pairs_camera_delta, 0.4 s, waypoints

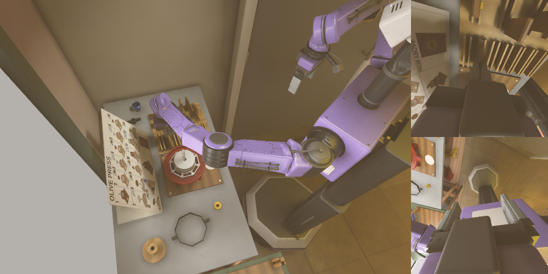R 338 -195 888, -2 52 86, 70 -60 38, 94. L -175 -19 1163, -1 52 86, 94 -27 18, 7. Base. Camera 1085, 2 -52 -86

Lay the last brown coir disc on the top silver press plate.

R: position x=+0 y=+0 z=+0 | L: position x=+7 y=-16 z=-54 rotation rx=-3.2 ry=-6.4 rz=+2.6 grip=-7 | base forward=+0 left=+0 turn_left=+0.0
